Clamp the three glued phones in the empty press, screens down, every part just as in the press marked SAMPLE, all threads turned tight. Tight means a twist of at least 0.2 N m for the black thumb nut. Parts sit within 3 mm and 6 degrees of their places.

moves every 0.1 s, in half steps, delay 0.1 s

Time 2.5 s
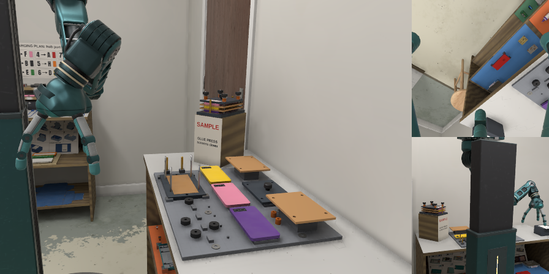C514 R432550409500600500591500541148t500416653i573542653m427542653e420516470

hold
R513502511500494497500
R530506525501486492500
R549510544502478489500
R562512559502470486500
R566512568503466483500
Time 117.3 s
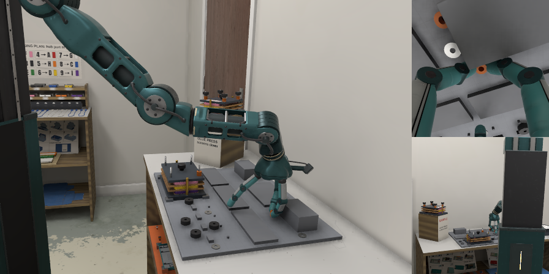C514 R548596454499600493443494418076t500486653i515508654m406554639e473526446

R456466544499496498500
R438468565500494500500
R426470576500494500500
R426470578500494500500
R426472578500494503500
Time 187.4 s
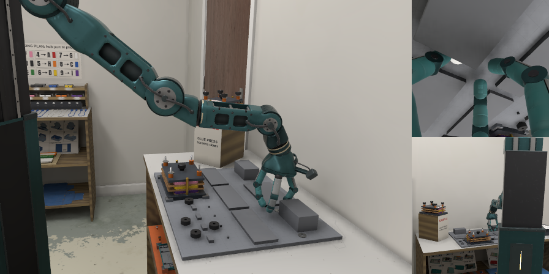C514 R548595458484599494408483465042t500451653i517510653m483510653e477522453

R477506492t500502500
R477504492t500504499
R477502492t500506499
R486494495t500507499
R496484498t500505500
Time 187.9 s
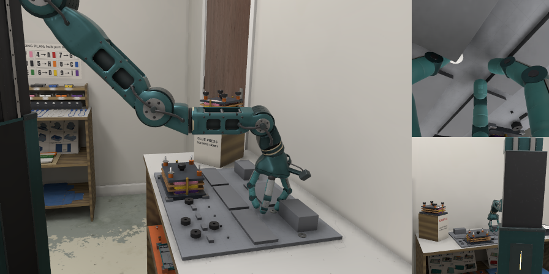C514 R543595456484599494408483465040t500454652i517510653m483510653e471528451

R500484500t500500501
Rt500496501
hold
R501500502t500497500
hold
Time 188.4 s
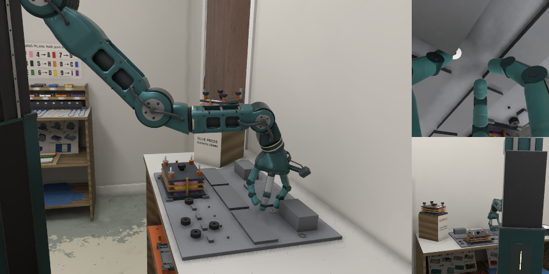C514 R543593456483598493408482465041t500453653i517510653m483510653e470529451

hold
R506484501500498497500t500503500i497498500m503499500
R512470503504496492500t500509500i495497500m504498500
R524464510507494483500t500512500
R534472513509492479500t500512500
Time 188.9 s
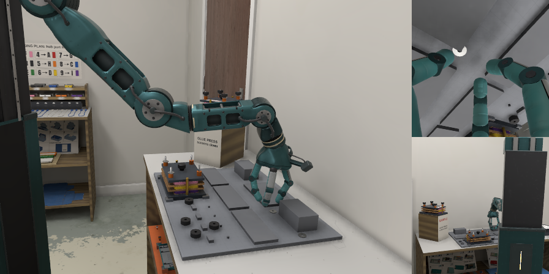C514 R545589457487599495408486463033t500458653i514508653m486508653e470529451

R533488511508492480500t500512500
R523504508507494485500t500512500
R511510505t500513500
Rt500513500
Rt500503499i498499498m503498499
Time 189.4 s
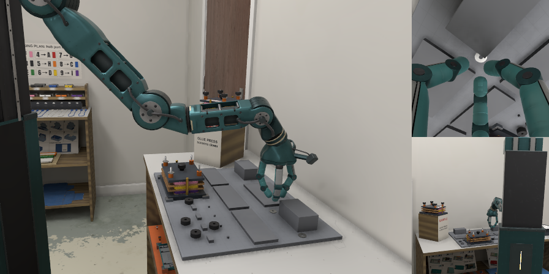C514 R551588460500600500409500458018t500477653i512507653m487507653e469530451

Rt500506496i490494494m511494494
Rt500504500i501500500m500500501
Rt500506499i495497498m504497498
Rt500511496i489494493m511494493
Rt500500501i504502502m496502501
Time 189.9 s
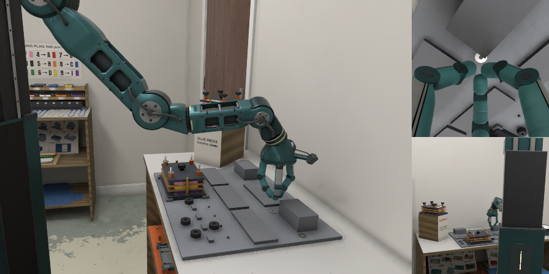C514 R551588459501600500409500458004t500486651i508504650m492504651e469530451

hold
Rt500496503
hold
R500502500t500497500i504502500m497502500
R500516500500496500500t500497500m497502500
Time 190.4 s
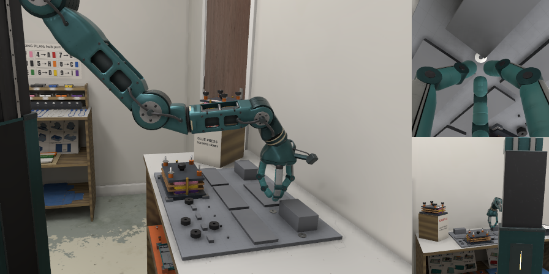C514 R551588459501600500409500458012t500486652i512507653m488507652e469530451

R497530500500492500500t500497500
R497536500
R498536501
R500530500
R500522500
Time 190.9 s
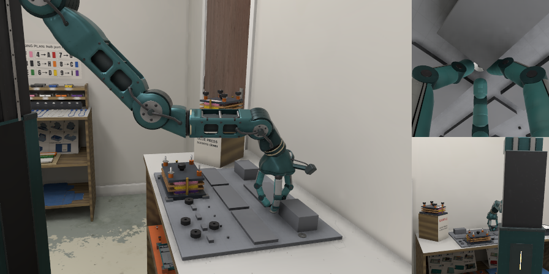C514 R551596460500600500411500455018t500482652i515509652m485509652e469529450

hold
R500504500
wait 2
Rt500502500i498499500m501499500
Rt500504500i496498500m503498500
Rt500505500
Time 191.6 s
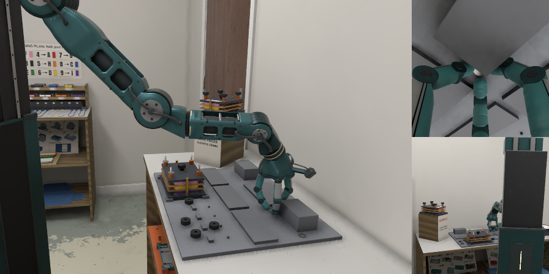C514 R551597460501600500411501455018t500483652i515509652m485509652e470529450

Rt500505500i496498500m504498500
Rt500505500i496498500m504498500
Rt500505500i496498500
Rt500506499i496498500m504498500
Rt500506500i499500500m499500500
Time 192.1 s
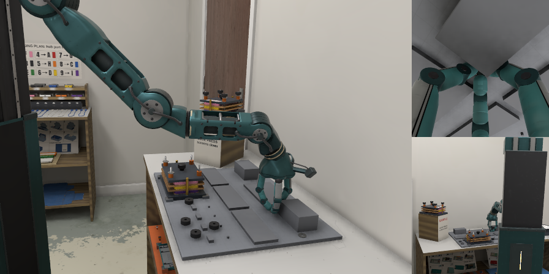C514 R552597460501600500411501455007t500489653i510506653m489506652e470529450

Rt500501499i498499499m502499499
Rt500503498i494497497m506497497
Rt500506496i490494494m510494495
Rt500508495i488493493m512493493
R496502501501498502500
R487488507501494502500
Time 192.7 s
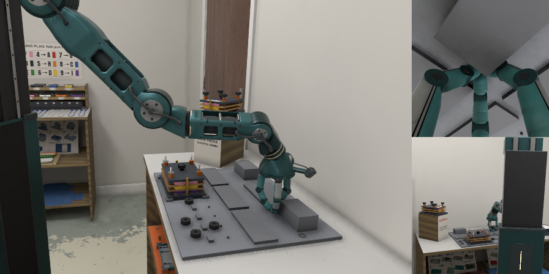C514 R551597459501600500411501455004t500492652i510506653m490506653e470529450

R473472514500490500500t500508496
R448460528499482498500
R423458541500474500500
R411458547501470502500
R409458548501468502500
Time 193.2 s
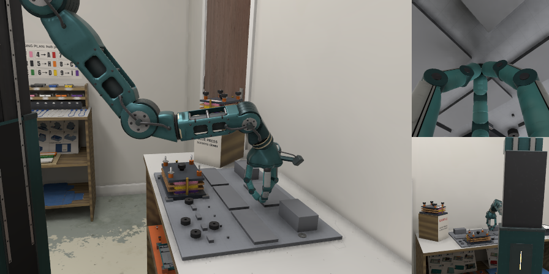C514 R541590465501600500417501444004t500492652i510506653m490506653e460537452

R409458548498468501500
R410458550498468501500
R409460551500468503500
R408460550501468502500
R411460547501468502500
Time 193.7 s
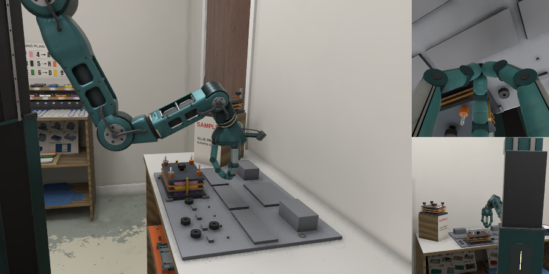C514 R517579478502600500436501423004t500492652i510506653m490506653e444545454

R418464544500470503500
R439482535500478503500
R460502524500486503500
R481508511501492502500
hold
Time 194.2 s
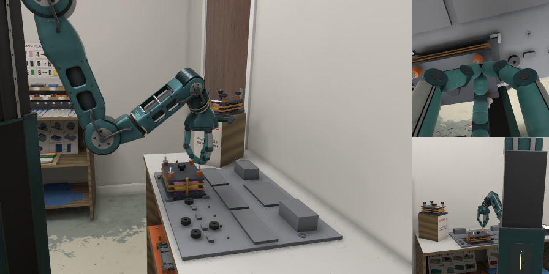C514 R499573488502600500455501411004t500492652i510506653m490506653e435548456

R500500500501500502500
hold
R500502500
R501506502
R501510502
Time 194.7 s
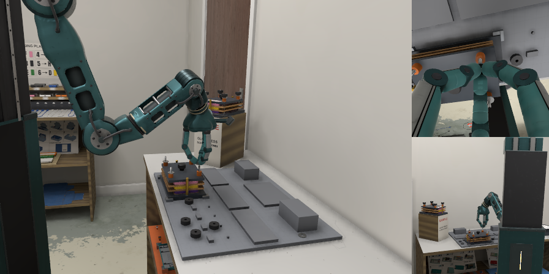C514 R498573488501600501456501410004t500492652i510506653m490506653e435548456

R500512503
R500510503
R500506500
hold
hold
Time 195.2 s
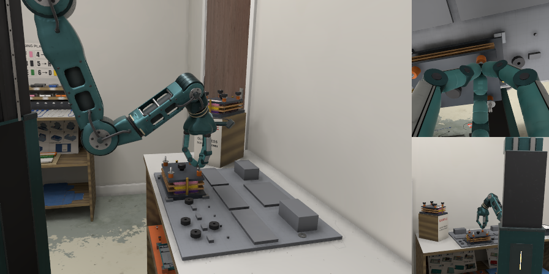C514 R499575489501600501456501410004t500492652i510506653m490506653e434549456

hold
R500514500t500511494i484491490m516491490
R498526501t500512493i483490489m517490489
R498522501
hold
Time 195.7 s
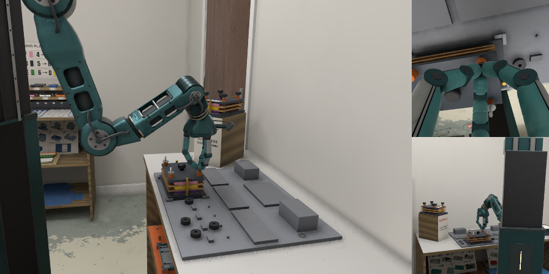C514 R499578489501600501456501410004t500492652i510506653m490506653e433549456

hold
hold
Rt500495499i504502500m496502500
hold
hold
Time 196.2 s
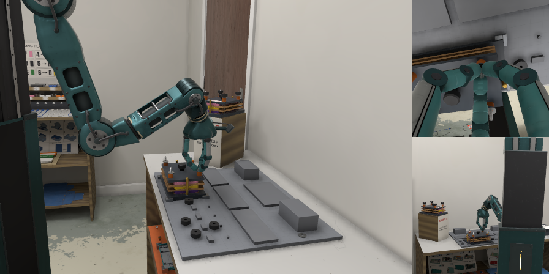C514 R499579489501600500456501410004t500492651i510506653m490506652e433549455

Rt500495500i504502500m496502500
Rt500495499i504502499m496503500
Rt500494500i504503500
Rt500492501
Rt500491502
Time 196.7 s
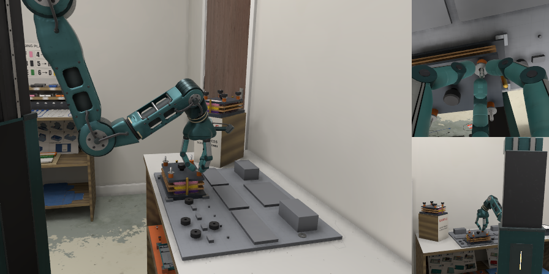C514 R498579489501600501456501410019t500483650i515509652m484509652e433549455

Rt500491501
Rt500491501
Rt500491501
Rt500490501
R502496499t500485500
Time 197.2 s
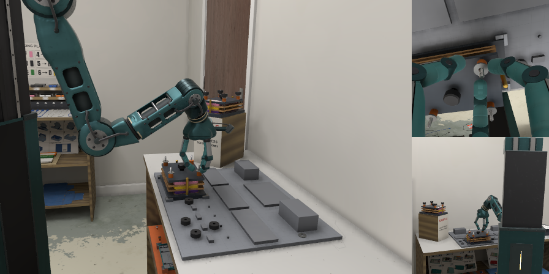C514 R498579489501600501456501410030t500469652i517510652m483510652e433549455

R505480494500502500500t500486500
R514462485498506501500
R535464463498516504500
R557476442496528505500
R570486427495534506500
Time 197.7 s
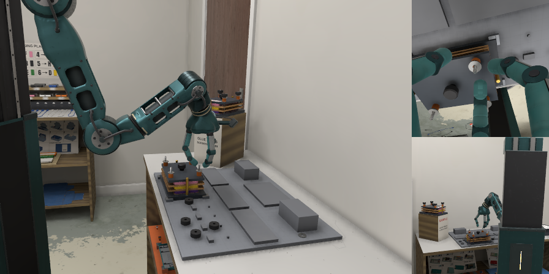C514 R502573485500600500451500413041t500453653i517510652m483510652e437548456

R574490422495534506500
R573494420495534506500
R572494423495536506500
R572494423495536506500
R572492423495536504500
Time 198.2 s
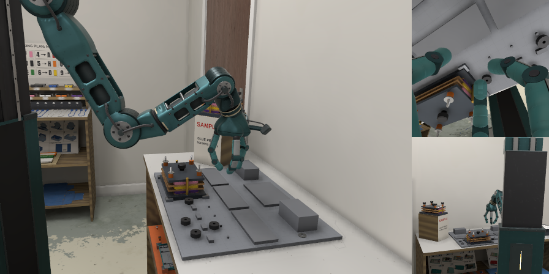C514 R520571465493600497427493432041t500452653i517510652m483510652e453542451

R572494423495534504500
R574494422494534505500
R574494422494536505500
R572492423495536504500
R569492425495534504500
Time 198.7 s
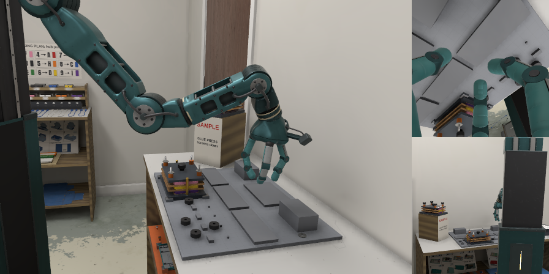C514 R539569444486599496410485460041t500452653i517510652m483510652e469530444

R566494430495530504500
R552498445497524502500
R536500464497516502500
R518500484497508500500
hold
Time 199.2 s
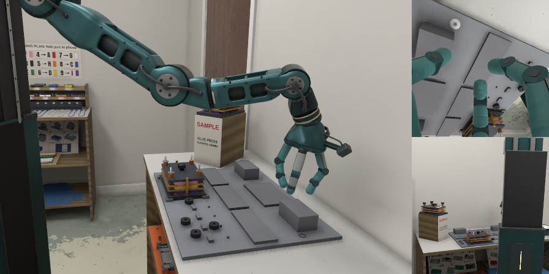C514 R554568428480598498403480484041t500452653i517510652m483510652e483512437

hold
hold
hold
R500502500
R500512500e500508500
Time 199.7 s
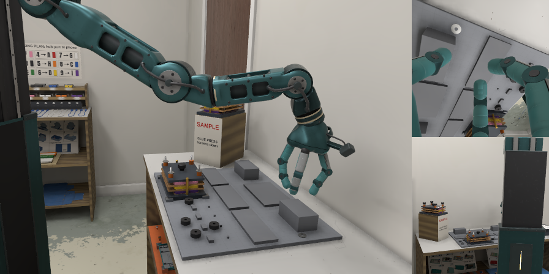C514 R555568427481598497403481485041t500452653i517510652m483510652e483511437

R500526500e502524499
R500542500e500538500
R500550500e500542500
R500548500e500540500
R500542500e500538500
